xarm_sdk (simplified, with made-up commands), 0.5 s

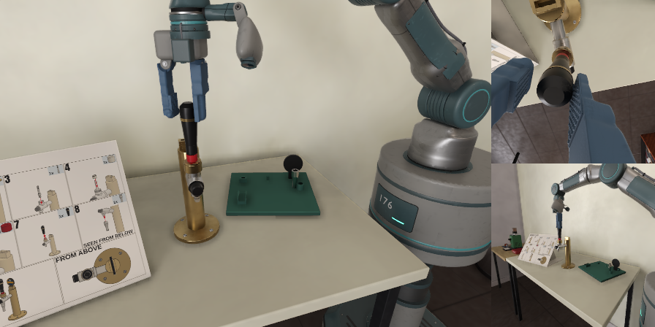R 712 -30 340, 1 1 -100, -82 57 0, 42. Base. Camera 823 519 497, -32 -84 -43, -93 36 -2
arm.set_servo_cartesian([712.4, -30.0, 339.7, -180.0, 0.7, -124.4])
arm.set_gripper_position(399)
base.move(0.0, 0.0, 0.0)

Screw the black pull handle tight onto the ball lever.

arm.set_servo_cartesian([712.6, -49.0, 339.8, -179.4, 0.4, -61.0])
arm.set_gripper_position(371)
base.move(0.0, -0.1, 0.0)
